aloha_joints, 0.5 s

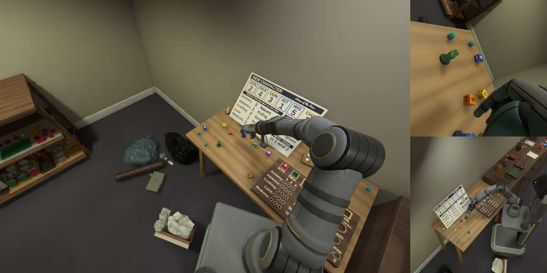R joints 12 39 20 99 -133 -24 63, 550 125 842, 26 -8 -96, 30 95 0, 20, tips 12 17 104, 12 62 105, 5 36 62. Torso joints 518. Base. Camera 11 182 1483, 58 19 -80, 31 -95 0
[0.208, 0.680, 0.355, 1.735, -2.316, -0.424, 1.101, 0.24, 0.012, 0.017, 0.104, 0.012, 0.062, 0.105, 0.005, 0.036, 0.062, 0.518, 0.000, 0.000, 0.000]

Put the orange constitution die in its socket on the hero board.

[0.415, 0.932, 0.720, 1.656, -2.392, -0.352, 0.410, 0.25, 0.013, 0.017, 0.104, 0.012, 0.062, 0.105, 0.005, 0.037, 0.061, 0.519, 0.000, 0.000, 0.000]
